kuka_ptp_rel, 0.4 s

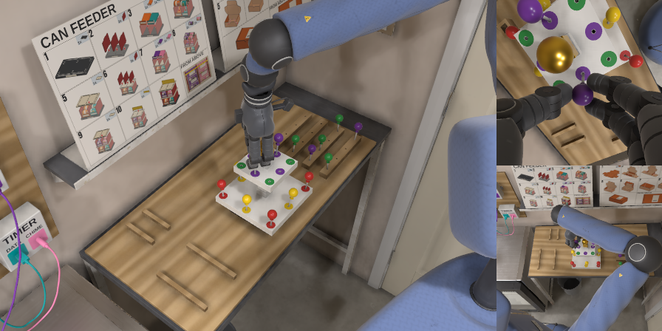R joints 129 15 -112 112 -67 25 12, 666 52 262, 10 -1 -99, -99 10 -10, 13, tips 0 -18 176, 15 17 178, -15 18 178. Torso joints 680. Base. Camera -127 400 1091, 65 -27 -71, -38 -93 1

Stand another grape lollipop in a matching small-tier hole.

PTP_REL {A1 -0.86, A2 -0.05, A3 -0.26, A4 0.32, A5 0.28, A6 -1.07, A7 0.31}
GRIP(16.1)
SET_thumb({thumb_x 0.0, thumb_y -14.2, thumb_z 4.6})
SET_index({index_x 0.0, index_y 11.4, index_z 3.4})
SET_middle({middle_x 0.0, middle_y 11.2, middle_z 3.3})
